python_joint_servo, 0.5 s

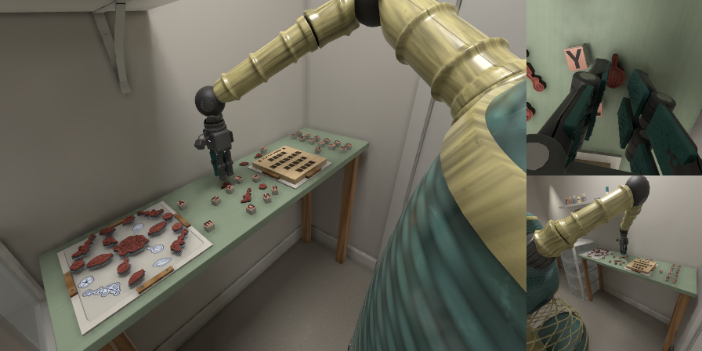R joints 125 34 41 98 -62 -62 -40, 783 -220 62, 0 0 -100, 99 -11 0, 21. Torso joints 502. Base. Camera 158 164 453, 64 -58 -51, -70 -71 -8
arm.servo_j([2.183, 0.599, 0.714, 1.702, -1.077, -1.090, -0.699])
arm.gripper.move(0.021)
torso.move(0.502)
base.move(0.000, 0.000, 0.000)

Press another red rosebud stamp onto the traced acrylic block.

arm.servo_j([2.141, 0.596, 0.706, 1.702, -1.107, -1.053, -0.694])
torso.move(0.503)
